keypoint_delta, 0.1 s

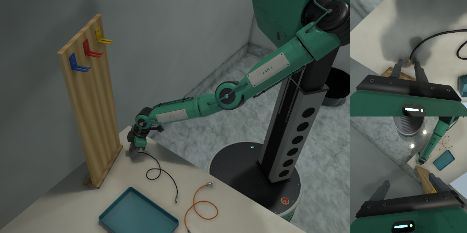R -85 439 1120, 0 100 0, 29 0 -96, 110. L -170 1148 949, -32 94 -10, 24 -2 -97, 35. Camera 1163, 1 70 72, 100 -2 0

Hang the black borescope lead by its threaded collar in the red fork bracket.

R500500500 L501501500490501534506499466
